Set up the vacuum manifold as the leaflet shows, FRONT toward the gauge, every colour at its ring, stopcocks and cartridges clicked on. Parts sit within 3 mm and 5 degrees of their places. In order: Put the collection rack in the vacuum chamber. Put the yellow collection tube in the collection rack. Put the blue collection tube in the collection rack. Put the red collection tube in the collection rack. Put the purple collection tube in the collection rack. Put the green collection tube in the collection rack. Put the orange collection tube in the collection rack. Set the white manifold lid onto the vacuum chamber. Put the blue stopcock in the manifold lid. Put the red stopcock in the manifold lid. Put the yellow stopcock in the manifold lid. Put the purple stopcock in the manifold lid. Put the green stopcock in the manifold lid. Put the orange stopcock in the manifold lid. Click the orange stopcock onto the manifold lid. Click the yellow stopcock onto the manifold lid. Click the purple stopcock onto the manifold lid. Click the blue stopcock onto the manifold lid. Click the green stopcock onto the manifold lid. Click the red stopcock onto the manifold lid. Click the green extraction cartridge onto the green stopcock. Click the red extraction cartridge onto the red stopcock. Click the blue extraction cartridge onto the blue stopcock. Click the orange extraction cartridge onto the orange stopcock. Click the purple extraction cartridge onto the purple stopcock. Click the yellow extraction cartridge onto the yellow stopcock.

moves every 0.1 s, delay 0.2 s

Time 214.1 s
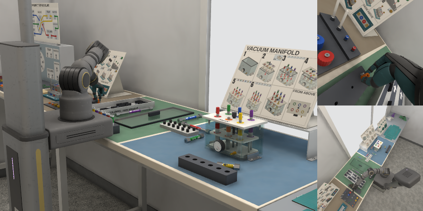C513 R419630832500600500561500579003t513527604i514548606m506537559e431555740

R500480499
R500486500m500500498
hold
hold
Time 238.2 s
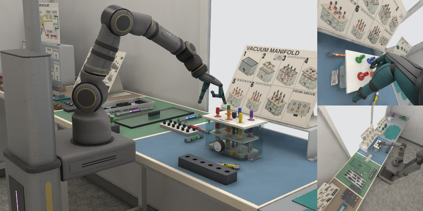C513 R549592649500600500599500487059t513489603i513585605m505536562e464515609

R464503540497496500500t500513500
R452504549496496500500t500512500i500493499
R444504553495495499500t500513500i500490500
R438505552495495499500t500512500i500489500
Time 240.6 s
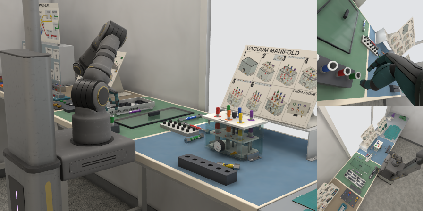C513 R448612704508597477599495513017t513519604i513560605m506536562e456530651

hold
hold
R502499498
hold
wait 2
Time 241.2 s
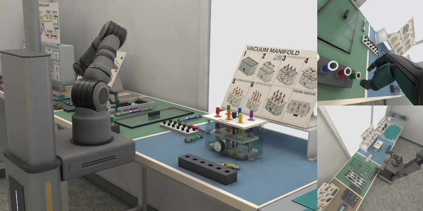C513 R448612704508597477599495513017t513519604i513560605m506536562e456530650

hold
R501506501
R502514502
R502523502
R502527501e503515513
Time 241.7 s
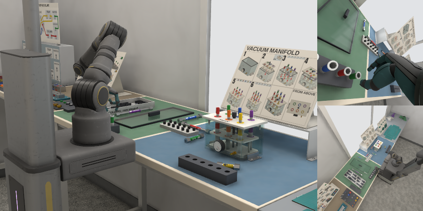C513 R448614704508597477599495513017t513519604i513560605m506536562e457531651

R501526500e503515512
R501522500
R501514500
hold
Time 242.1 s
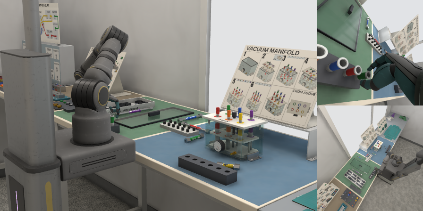C513 R448622705508597477599495513017t513519604i513560605m506536562e457536655

hold
Rt500502500i500497500
R501499499t500504500i500495500
hold
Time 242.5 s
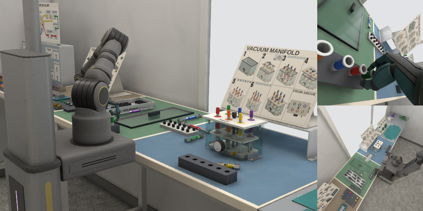C513 R448624705508597477599495513016t513519604i513560605m506536562e457536656

Rt500504500i500495500
Rt500504500i500495500
Rt499504500i500495500
Rt499504500i500495500
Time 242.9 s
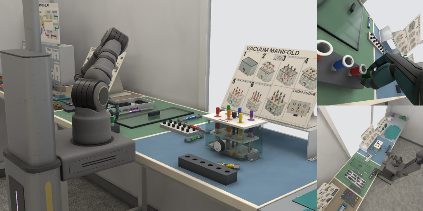C513 R448624705508597477599495513008t513524604i513553606m506536562e457536656

Rt499504500i500494500
Rt501504499i501495498
Rt502509497i502491496m500500498
R501499499t502513495i502487494m500500497
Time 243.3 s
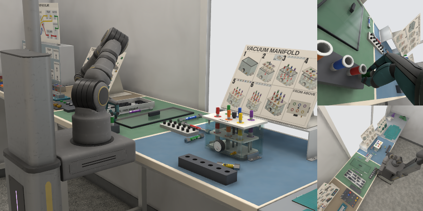C513 R448624705508597477599495513005t512526605i513550606m506536562e457536656

R501493499i502488496
R501486499t501513496i502488496m500500497
R501478500
R501474500m500500497
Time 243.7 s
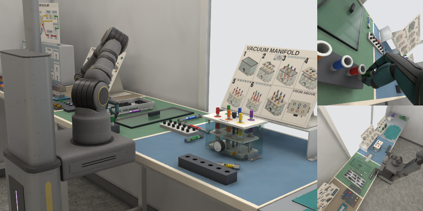C513 R448622705508597477599495513004t513527604i513550605m506536559e457535655

R500476499
R501481499
R501488499m500500497
hold
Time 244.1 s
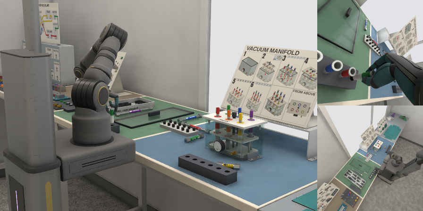C513 R448615705508597477599495513004t513527604i513550605m506536556e457531652

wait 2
Rm500501499
hold
R502494499
R504484498
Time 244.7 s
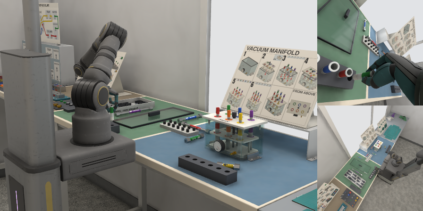C513 R448613705508597477599495513004t513527604i513550605m506537553e457531651

R513473495e505486483
R528465489e508479471
R547463482e510473459
R563467476
